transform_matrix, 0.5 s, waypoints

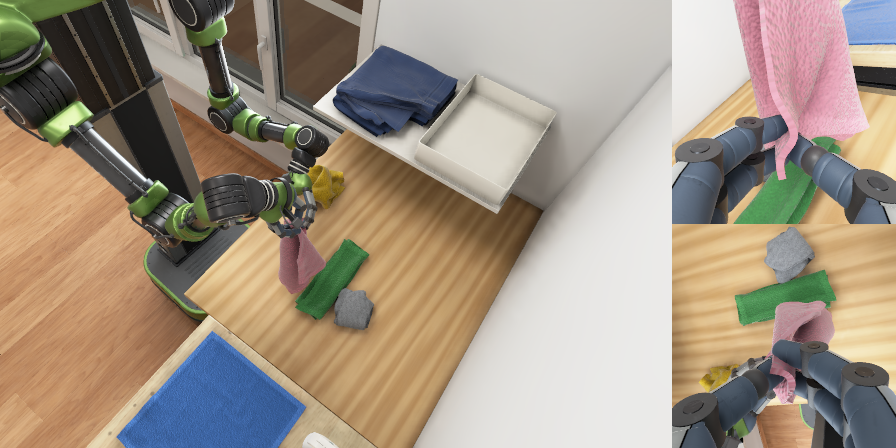R 608 -27 417, 17 23 -96, -7 -97 -24, 0, tips 0 -5 145, 12 1 146, -12 5 147. L 540 75 226, 74 -59 -32, -67 -60 -44, 0, tips 0 6 144, 12 -4 147, -12 -2 147. Base. Camera 961 -372 1241, -30 43 -85, 77 64 5
right matrix: 0.983 -0.069 0.172 0.608 -0.108 -0.967 0.229 -0.027 0.150 -0.244 -0.958 0.417; gripper: 0.000; thumb: 0.000 -0.005 0.145; index: 0.012 0.001 0.146; middle: -0.012 0.005 0.147
left matrix: -0.064 -0.666 0.743 0.540 -0.541 -0.603 -0.587 0.075 0.839 -0.440 -0.322 0.226; gripper: 0.000; thumb: 0.000 0.006 0.144; index: 0.012 -0.004 0.147; middle: -0.012 -0.002 0.147
base: 0.000 0.000 0.000

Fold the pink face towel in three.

right matrix: 0.959 -0.246 0.143 0.589 -0.267 -0.951 0.156 -0.033 0.097 -0.188 -0.977 0.407; thumb: 0.000 0.025 0.125; index: 0.012 -0.021 0.133; middle: -0.012 -0.020 0.132
left matrix: -0.097 -0.513 0.853 0.531 -0.753 -0.522 -0.400 0.126 0.650 -0.682 -0.335 0.256; thumb: 0.000 -0.024 0.125; index: 0.012 0.021 0.132; middle: -0.012 0.022 0.132
